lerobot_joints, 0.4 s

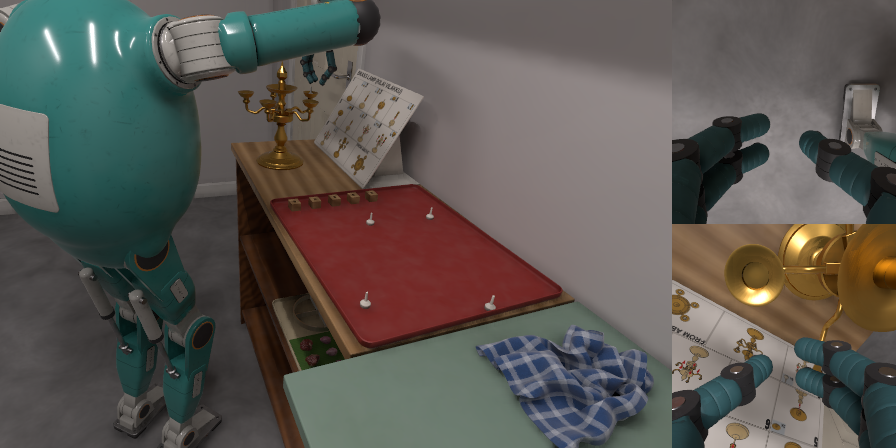R joints 94 64 -67 89 100 -92 -37, 516 -221 1086, 10 8 -99, 10 99 9, 15, tips 0 -17 145, 12 15 147, -12 15 146. L joints 24 44 -98 71 -158 27 -7, 132 330 428, 1 0 -100, 0 -100 0, 20, tips 0 19 146, 12 -18 147, -12 -18 147. Torso joints 487. Base. Camera -640 -818 1314, 81 35 -48, 43 -90 8
{"right_j1.pos": 94.5, "right_j2.pos": 63.8, "right_j3.pos": -66.8, "right_j4.pos": 88.8, "right_j5.pos": 99.6, "right_j6.pos": -92.4, "right_j7.pos": -36.9, "right_grip.pos": 12, "right_thumb_x.pos": 0.0, "right_thumb_y.pos": -16.6, "right_thumb_z.pos": 145.2, "right_index_x.pos": 11.5, "right_index_y.pos": 15.3, "right_index_z.pos": 146.9, "right_middle_x.pos": -11.5, "right_middle_y.pos": 15.4, "right_middle_z.pos": 146.4, "left_j1.pos": 23.8, "left_j2.pos": 43.7, "left_j3.pos": -97.6, "left_j4.pos": 70.6, "left_j5.pos": -157.6, "left_j6.pos": 27.1, "left_j7.pos": -7.4, "left_grip.pos": 16, "left_thumb_x.pos": 0.0, "left_thumb_y.pos": 19.3, "left_thumb_z.pos": 145.5, "left_index_x.pos": 11.5, "left_index_y.pos": -17.7, "left_index_z.pos": 146.8, "left_middle_x.pos": -11.5, "left_middle_y.pos": -17.7, "left_middle_z.pos": 146.8, "t1.pos": 487.1, "forward.pos": 0.0, "left.pos": 0.0, "turn_left.pos": 0.0}

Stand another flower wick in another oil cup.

{"right_j1.pos": 85.7, "right_j2.pos": 81.7, "right_j3.pos": -64.5, "right_j4.pos": 107.1, "right_j5.pos": 102.0, "right_j6.pos": -88.8, "right_j7.pos": -38.4, "right_grip.pos": 12, "right_thumb_x.pos": 0.0, "right_thumb_y.pos": -16.9, "right_thumb_z.pos": 145.2, "right_index_x.pos": 11.5, "right_index_y.pos": 16.4, "right_index_z.pos": 146.9, "right_middle_x.pos": -11.5, "right_middle_y.pos": 14.8, "right_middle_z.pos": 146.3, "left_j1.pos": 23.8, "left_j2.pos": 43.7, "left_j3.pos": -97.7, "left_j4.pos": 70.5, "left_j5.pos": -157.5, "left_j6.pos": 27.1, "left_j7.pos": -7.5, "left_grip.pos": 16, "left_thumb_x.pos": 0.0, "left_thumb_y.pos": 19.3, "left_thumb_z.pos": 145.2, "left_index_x.pos": 11.5, "left_index_y.pos": -17.9, "left_index_z.pos": 146.8, "left_middle_x.pos": -11.5, "left_middle_y.pos": -17.9, "left_middle_z.pos": 146.8, "t1.pos": 487.2, "forward.pos": 0.1, "left.pos": -0.1, "turn_left.pos": 0.0}
